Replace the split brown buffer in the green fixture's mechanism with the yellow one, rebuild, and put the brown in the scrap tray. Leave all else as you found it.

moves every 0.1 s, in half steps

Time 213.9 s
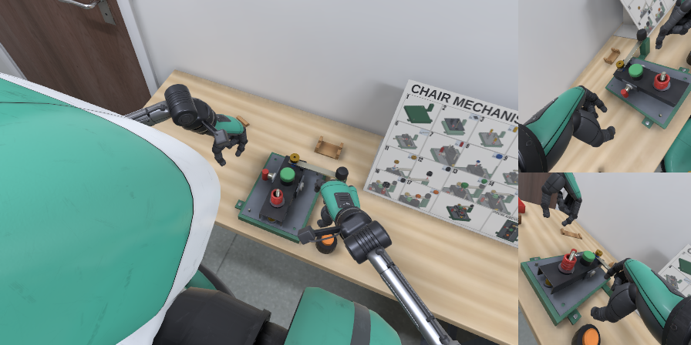C557 R534688347487596524489475596043t515508625i515586625m506544574r490540566l479539559e571629235 L478682379495599486423488437020t515478624i515429625m506457574r490460566l479461559e386634339

R520502432467446471500 L395516496535546489500
R522514436467454475500 L395516496536546488500
R519518448472464482500 L397516495537546490500
R511516466483476490500 L400516496535544491500
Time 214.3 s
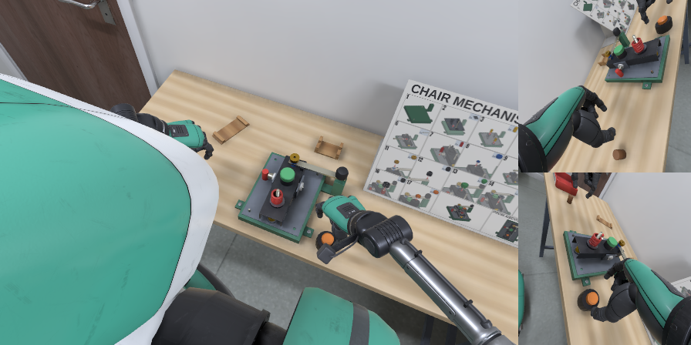C557 R538691334499600502459498591043t515507625i515586625m506544574r490540566l479539559e580614238 L457685379503599514406507466023t515480624i515427625m506457574r490460566l478461560e362620330

R507508486492488497500 L404518497533542490500
R503502497497496499500 L419516499529536491500
L438512503522526495500
L462506504514516496500
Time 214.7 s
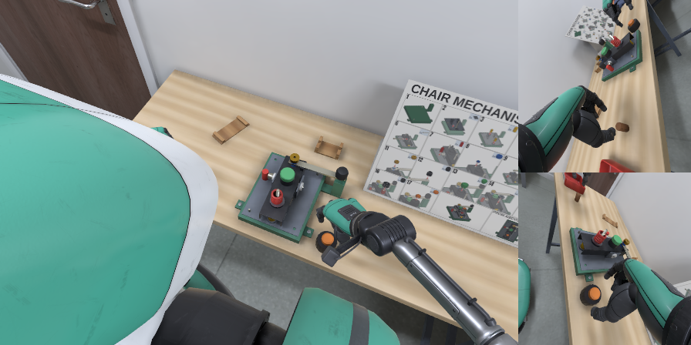C557 R539692333500600500456500590043t515507625i515586625m506544574r490540566l479539559e581614239 L442688379513595530402516491023t515480624i515427625m506457574r490460566l478461560e351603328

L484502503
hold
hold
hold
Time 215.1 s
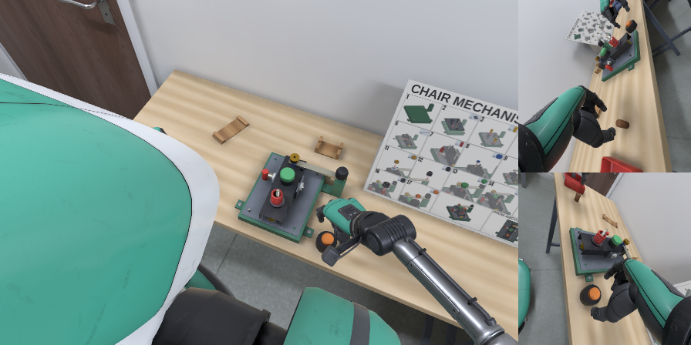C557 R539692333500600500456500590043t515507625i515586625m506544574r490540566l479539559e581614239 L441688379514594531402517493023t515480624i515427625m506457574r490460566l478461560e351601327

R498512501
R498526501
R498538501
R500544500
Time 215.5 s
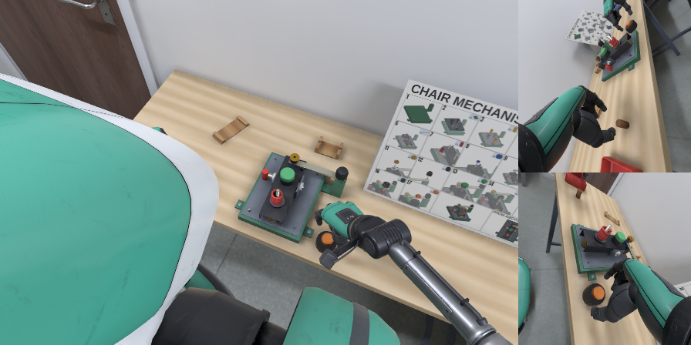C557 R538698333500600500456500590043t515507625i515586625m506544574r490540566l479539559e580616240 L441688379514594531402517493023t515480624i515427625m506457574r490460566l478461560e351601327

R500540500
R500530500
R500516500
hold
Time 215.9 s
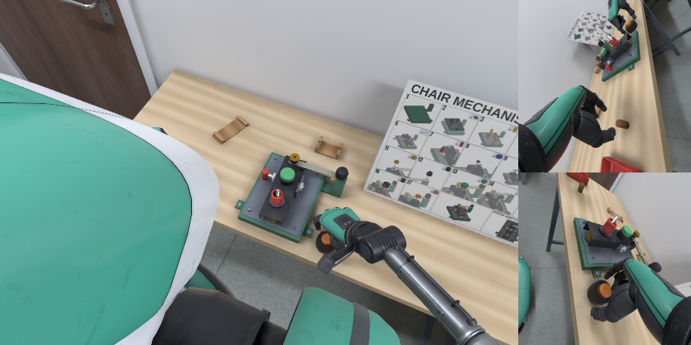C557 R539703333500600500456500590043t515507625i515586625m506544574r490540566l479539559e578619241 L441688379514594531402517493023t515480624i515427625m506457574r490460566l478461560e351601327

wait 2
Rt500505500i500494500
hold
Ri500495500
Rt500503500i500495500
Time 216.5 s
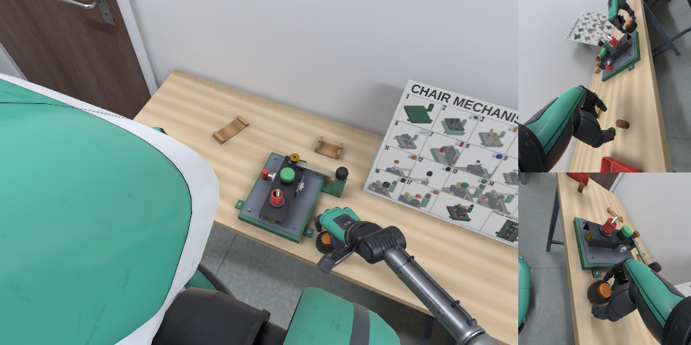C557 R539703333500600500456500590035t515512625i515581625m506544574r490540566l479539559e578619241 L441688379514594531402517493023t515480624i515427625m506457574r490460566l478461560e351601327

Rt500503500i500495500
Rt500503500i500495500
Rt500504500i500495500
Rt500499500i499500500
Rt500506499i500494499m500500499r500500499
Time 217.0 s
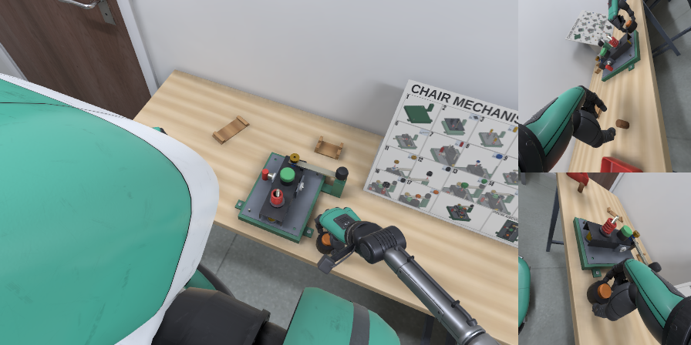C557 R539703333500600500456500590031t515514625i515576625m506544574r490540566l479539559e578619241 L441688379514594531402517493023t515480624i515427625m506457574r490460566l478461560e351601327

Rt501513498i501488498m500500497r500500497l500500497
Rt501518497i502483497
Rm500500497r500500497l501500497
Rt501518497i502482496m500500497r500500497l501501498
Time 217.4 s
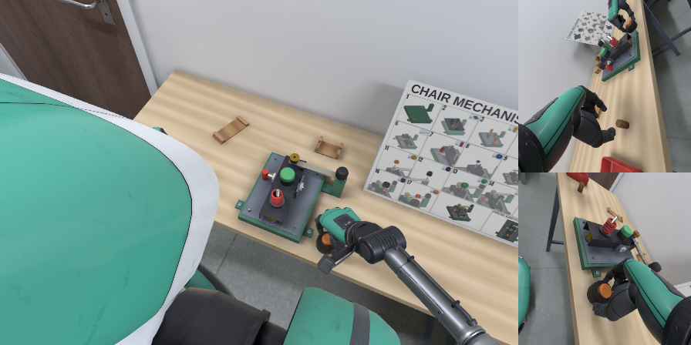C557 R539703333500600500456500590028t515516624i515575625m506544571r490540563l479539556e578619241 L441688379514594531402517493023t515480624i515427625m506457574r490460566l478461560e351601327

Rm500500497r500500497l501501498
Rm500500497r500500497l500500498
Rm500500497r500500497l500500498
hold
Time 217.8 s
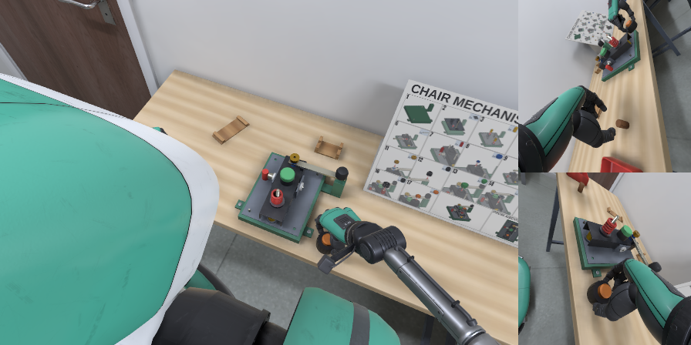C557 R539703333500600500456500590028t515516624i515575625m506544567r491540559l479540553e578619241 L441688379514594531402517493023t515480624i515427625m506457574r490460566l478461560e351601327

R498488501500492500500m500500497r500501498l500501498
R498472501500478500500
R503450501499456498500
R502426499499434498500m500501498r499501499l500501499
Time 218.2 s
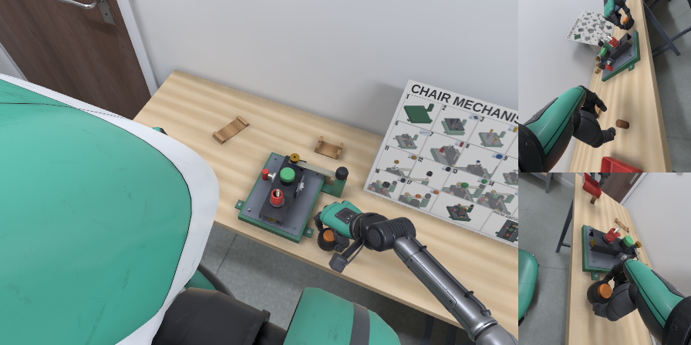C557 R539696333501600500437501578028t515516624i515574625m506544564r491541557l479541552e580616242 L441688379514594531402517493023t515480624i515427625m506457574r490460566l478461560e351601327

R497410503500418500500
R490406507499408503500
R482418513499404503500r500502499
R473434518498404501500
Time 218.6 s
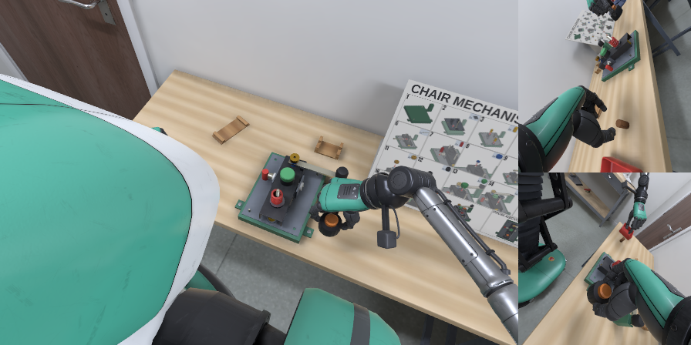C557 R536678335500600501403500523029t515516624i515574625m506545563r490542556l478542551e581613251 L441688379514594531402517493023t515480624i515427625m506457574r490460566l478461560e351601327

R469452523498406501500
R465466524498406501500
R462478528497404499500
R457484530497404499500e445498618
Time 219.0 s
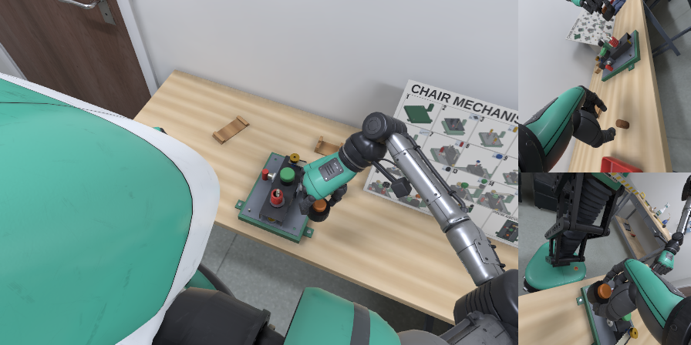C557 R529672340500600500410500457029t515516624i515574625m506545563r490543556l478542551e574616272 L441688379514594531402517493023t515480624i515427625m506457574r490460566l478461560e351601328

R452488535499406498500
R450494535499406498500
R447496534499406498500e423474602
R447496534499406498500e425448597
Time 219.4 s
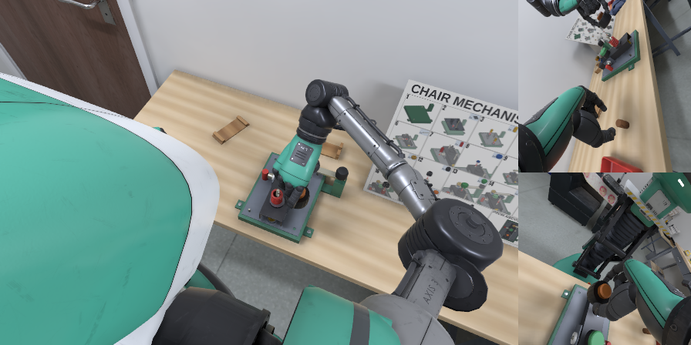C557 R519671347500600500457499410029t515516624i515574625m506545563r490543556l478542551e560613295 L441688380514594531402517493023t515480624i515427625m506457574r490460566l478461560e351601328

R453498532500420500500e429442582
R460502529500442500500e437460556
R469506523502466499500
R471514519502484499500
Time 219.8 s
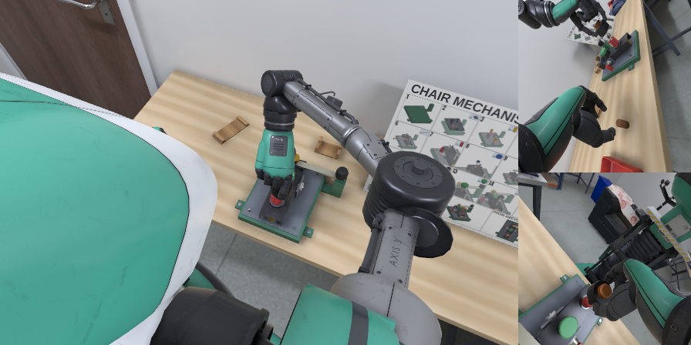C557 R511672353500600499493499400029t515516624i515574625m506545563r490543556l478542551e547605308 L441688380514594531402517493023t515480624i515427625m506457574r490460566l478461560e351601327

R480514513
R490506507
hold
hold
hold
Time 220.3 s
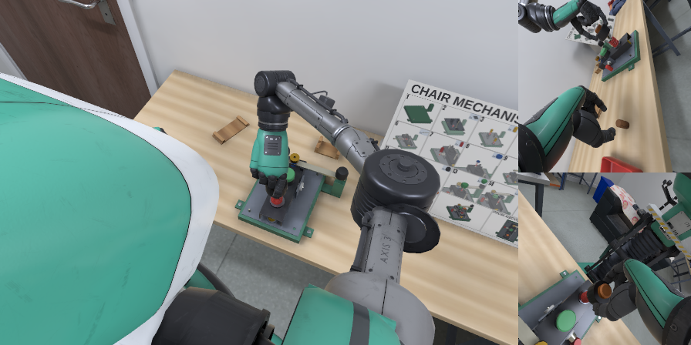C557 R509673355500600500494500400029t515516624i515574625m506545563r490543556l478542551e543606310 L441688379514594531402517493023t515480624i515427625m506457574r490460566l478461560e351601327

Rt500518497
hold
hold
R504500500
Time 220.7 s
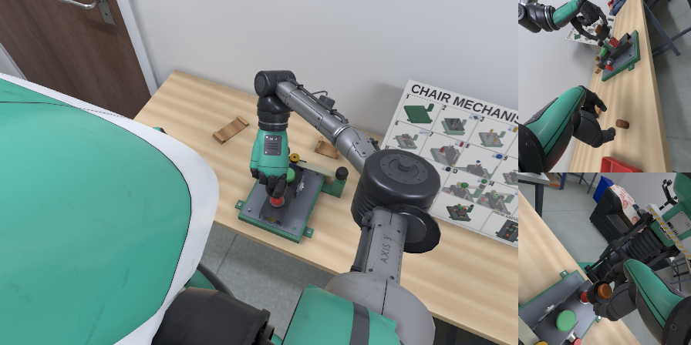C557 R509673355500600500494500400029t514516624i515574625m506545563r490543556l478542551e543606310 L441688379514594531402517493023t515480624i515427625m506457574r490460566l478461560e351601327

R509502500
hold
hold
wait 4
R501498497
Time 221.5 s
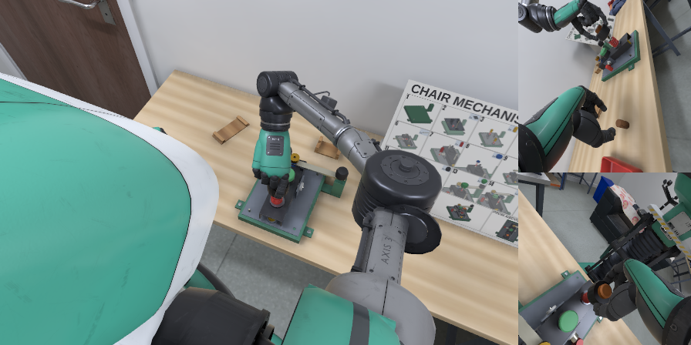C557 R510673355500600500494500400029t514516624i515574625m506545563r490543556l478542551e544606309 L441688379514594531402517493023t515480624i515427625m506457574r490460566l478461560e351601327

hold
hold
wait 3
R500502500
R500506500
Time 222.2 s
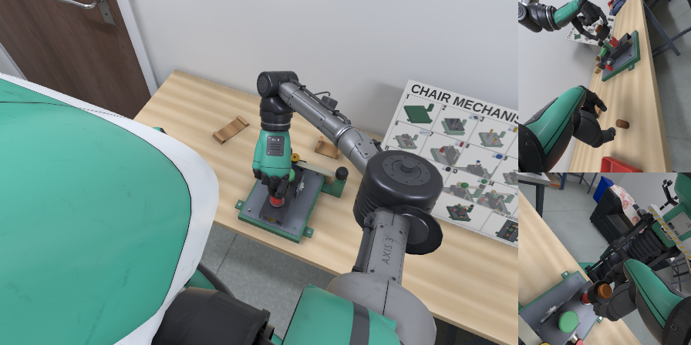C557 R510673354500600500494500400029t514516624i515574625m506545563r490543556l478542551e544606309 L441688379514594531402517493023t515480624i515427625m506457574r490460566l478461560e351601327

R500510500
R500510500
R500510500
R500510500
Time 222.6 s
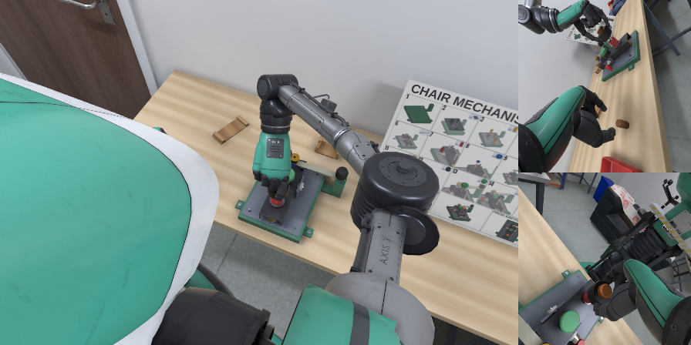C557 R510676355500600500494500400029t514516624i515574625m506545563r490543556l478542551e543607309 L441688379514594531402517493023t515480624i515427625m506457574r490460566l478461560e351601327

R499510498
R499510498t502518497
R500508500
R500498500
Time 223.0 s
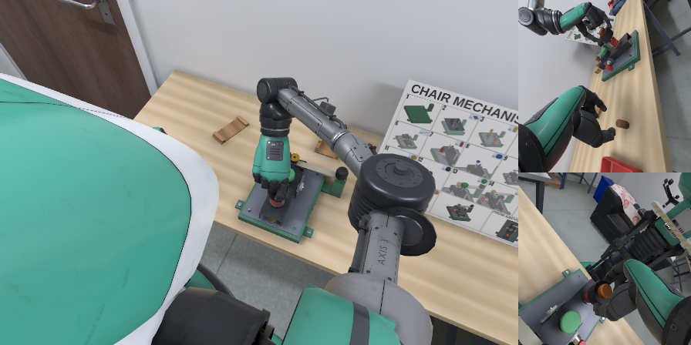C557 R510677355500600500494500400029t514516624i515574625m506545563r490543556l478542551e543608309 L441688379514594531402517493023t515480624i515427625m506457574r490460566l478461560e351601327

hold
hold
hold
hold
hold
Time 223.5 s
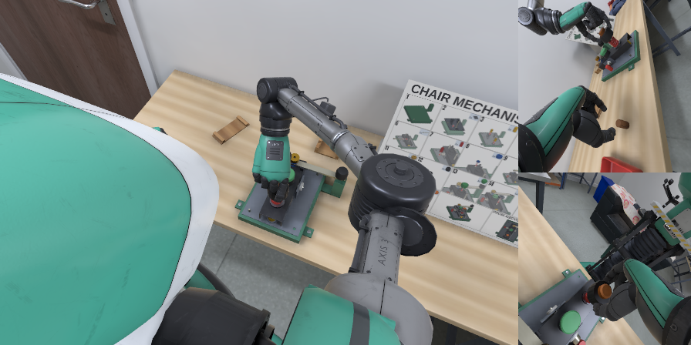C557 R510677354500600500494500400029t514516624i515574625m506545563r490543556l478542551e543608309 L441688379514594531402517493023t515480624i515427625m506457574r490460566l478461560e351601327

R498500501500526500500
R497500503500552500500
R498500505500580500500
R498500505500598500500e555516462
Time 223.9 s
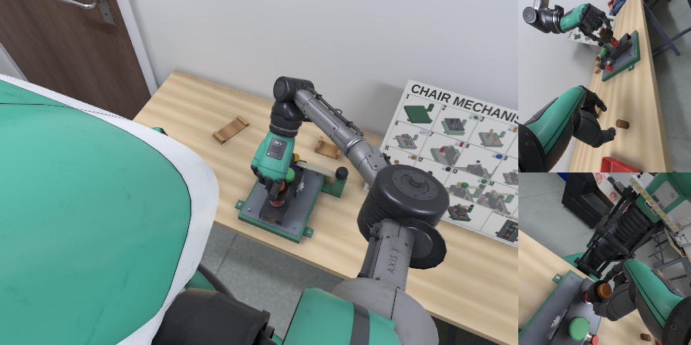C557 R510677355501600500453500412028t515517624i515575625m506545563r490543556l478542551e547610306 L441688379514594531402517493023t515480624i515427625m506457574r490460566l478461560e351601327

R500502504500608500500
R502500505501610502500
R502500505501612502500e578512424
R504500505501612502500
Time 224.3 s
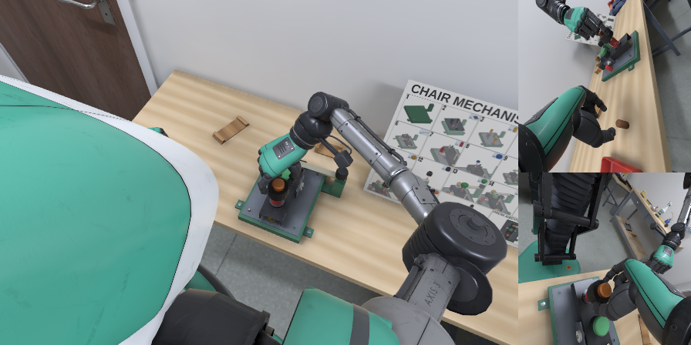C557 R509678355501600499404501471028t515517624i515575625m506545563r490543556l478542551e561613294 L441688379514594531402517493023t515480624i515427625m506457574r490460566l478461560e351601327

R504500505501612502500
R504500505503610501500
R504500505502604499500
R503500503501600502500e530506439
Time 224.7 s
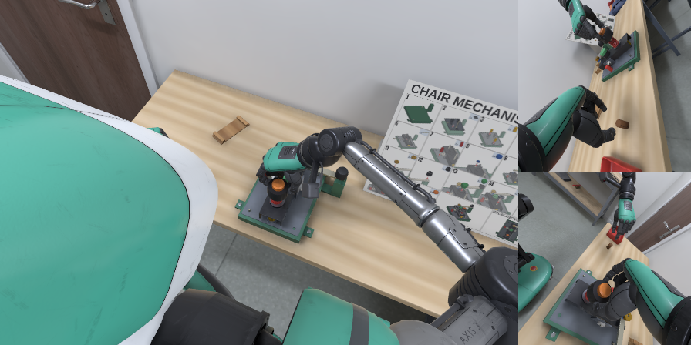C557 R510678355501600499411501545028t516517624i515575625m506545563r490543556l478542551e573613278 L441688379514594531402517493023t515480624i515427625m506457574r490460566l478461560e351601327

R503500501501598502500e512536438
R504500500502598499500e490568439
R504502500501602497500
R504500500502608499500e466562473
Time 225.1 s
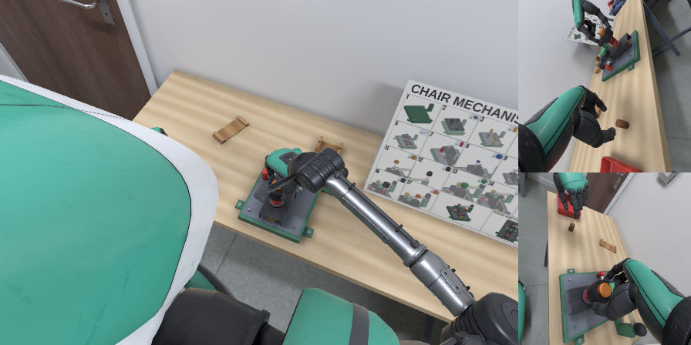C557 R510678355500600499463501593028t516517624i515575625m506545563r490543556l478542551e572624267 L441688379514594531402517493023t515480624i515427625m506457574r490460566l478461560e351601328

R504500500502610499500
R506500499499612498500
R506500499499612498500
R504500498499610498500e421552544
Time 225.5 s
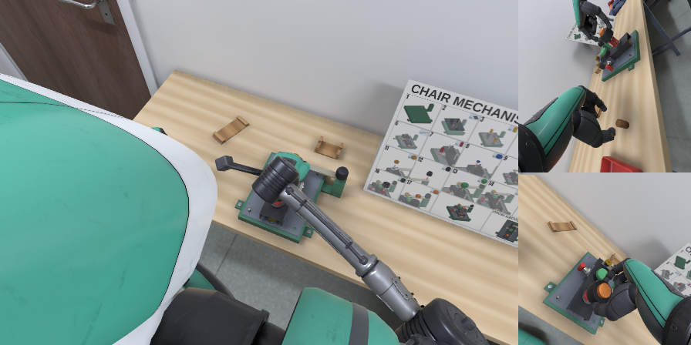C557 R510678355499600499541501591029t516516624i515575625m506545563r490543556l478542551e561636268 L441688379514594531402517493023t515480624i515427625m506457574r490460566l478461560e351601327

R503500497499600498500
R503500497499580498500
R503500497499552498500
R503500497498524496500
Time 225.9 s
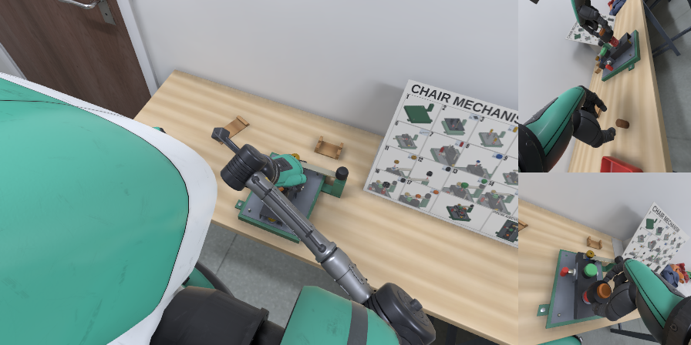C557 R510678355499600500580500560029t516516624i515574625m506545563r490543556l478542551e547643275 L441688380514594531402517493023t515480624i515427625m506457574r490460566l478461560e351601328

hold
Rt498518497
hold
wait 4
R501500497500500500500t499509499i501491499
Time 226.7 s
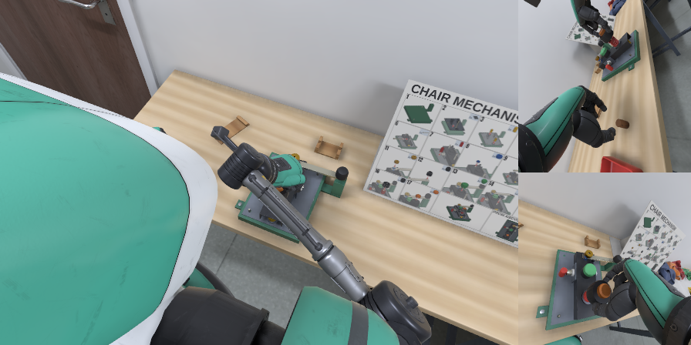C557 R510678355501600500581500559029t516516624i515574625m506545563r490543556l478542551e546643276 L441688380514594531402517493023t515480624i515427625m506457574r490460566l478461560e351601327

R497500499500502500500t500501500i500500501
R497500499498498501500t500499500i500501500
R499500498498490501500t500498500i500501500
R500500500500472500500t500498500i500501499
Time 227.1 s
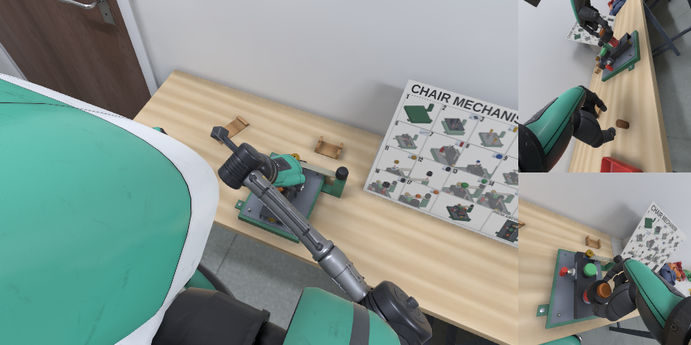C557 R510678355500600499579500562032t516514624i515577625m506545563r490543556l478542551e546643276 L441688379514594531402517493023t515480624i515427625m506457574r490460566l478461560e351601328

R498500501500450500500t500497500i500502500e548480479
R499500503501422502500t500494500i500507500m500499504r500499504l500498502
R499500503501402502500t500495500i500508500m500498507l501497503
R501500502501392502500i500505500m500499509r500498507l500499504
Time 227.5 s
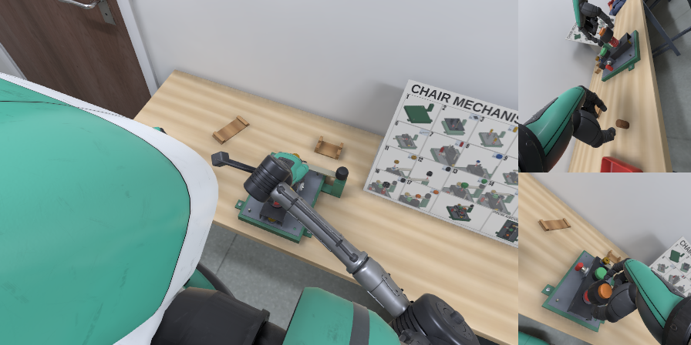C557 R510678355501600499532501595040t516509624i515584625m506543568r490542560l479539553e558638270 L441688379514594531402517493023t515480624i515427625m506457574r490460566l478461560e351601327

R501498502501390502500r500500504l500500503e576440469
R499498503501388502500t499500500m500501504r500501503l500500502
R499498503501390502500r500500502l500500502
R499496503502392504500m500500502e536438517
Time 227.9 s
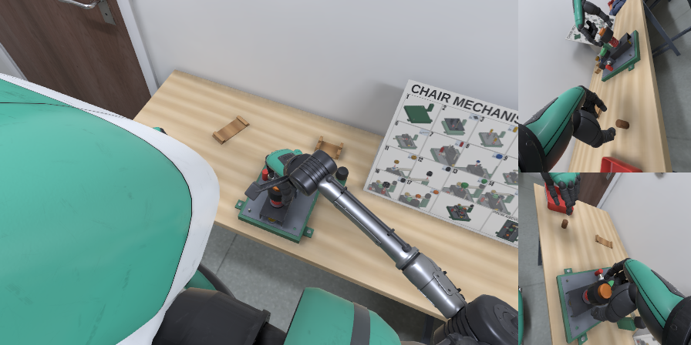C557 R509678355502600499455502589041t515508624i515585625m506544573r490542564l478540557e571626267 L441688379514594531402517493023t515480624i515427625m506457574r490460566l478461560e351601327

R499496503502396504500m500500501l500500502e529428540
R502496504502404504500r500499501e513442549
R502498504501408502500r500499501l501500502
R501498502499404503500r500499501
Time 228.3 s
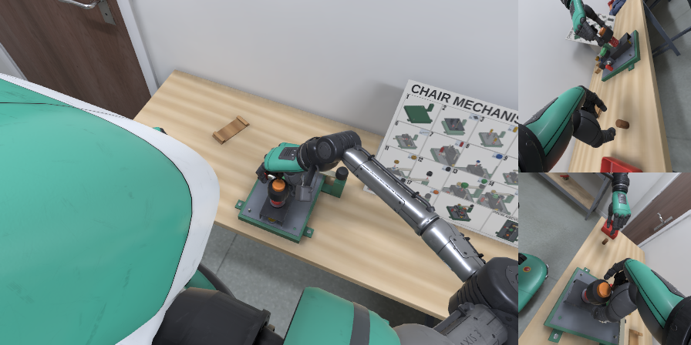C557 R510678356502600500408502539041t515508624i515585625m506544574r490540565l479539559e573615276 L441688379514594531402517493023t515480624i515427625m506457574r490460566l478461560e351601328

R498496501499396503500r500500501
R497498499499392503500
R496498500499390503500
R497498499498390501500e431484585
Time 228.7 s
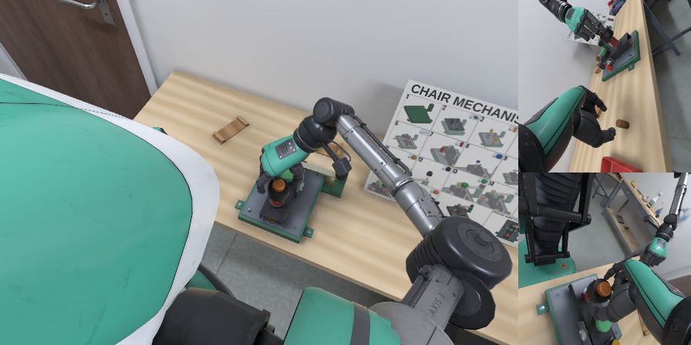C557 R510678355500600500407500464041t515508624i515585625m506544574r490540566l479540559e563616290 L441688379514594531402517493023t515480624i515427625m506457574r490460566l478461560e351601327

R497498497500388500500
R497498497499388498500
R497498497499390498500
R498498496499400498500t501504500i500495500e438476547
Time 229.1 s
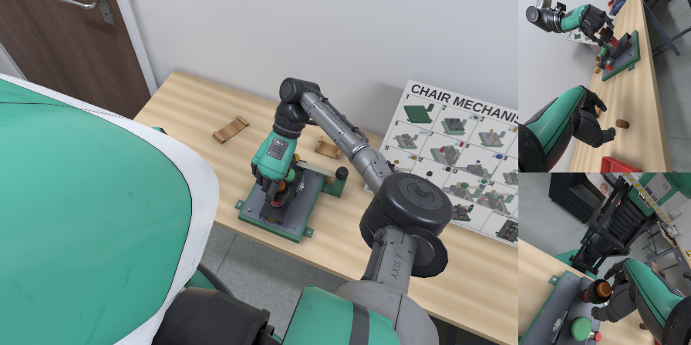C557 R509678355499600500460500408041t515508624i515585625m506544574r490540566l479540559e548612304 L441688380514594531402517493023t515480624i515427625m506457574r490460566l478461560e351601327

R499498498499420498500l500499500
R501498497499446498500t500504500i500495500
R499498498499472498500t500503500i500495500
Rt500503500i500495500
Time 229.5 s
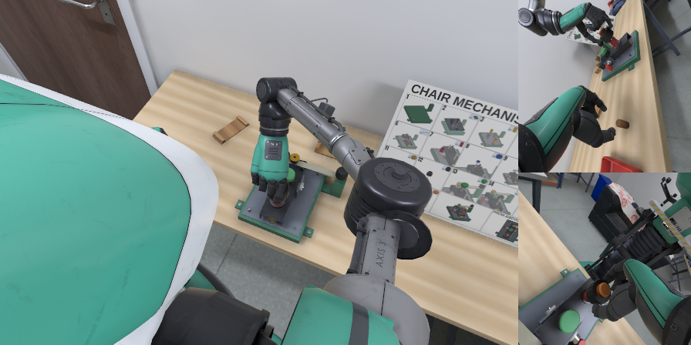C557 R509677355500600499492499400033t515513624i515578625m506544574r490540566l479539559e542610309 L441688379514594531402517493023t515480624i515427625m506457574r490460566l478461560e351601328

Rt500503500i500495500
R501500502500512500500t500504500i499500500
R501500502500532500500t500504500i500501500
R503500501500560500500t501504499i501494499
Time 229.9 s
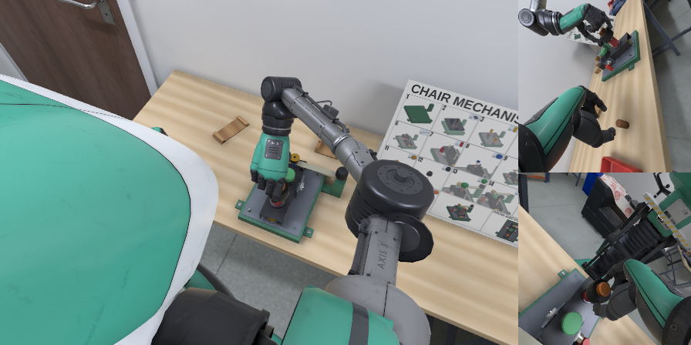C557 R509677355500600499477499403030t514516625i515578625m506544574r490540566l479539559e543610308 L441688379514594531402517493023t515480624i515427625m506457574r490460566l478461560e351601327

R503500501500586500500t502509499i502486498m500500497r500500497l500501498e549514467
R503502503500602500500t502516497i502480496l501500497
R503500503500610500500m500500497r500500497l501501497
R503500503500612500500t502516497i501481496m500500497r500500497l501501498e578518428
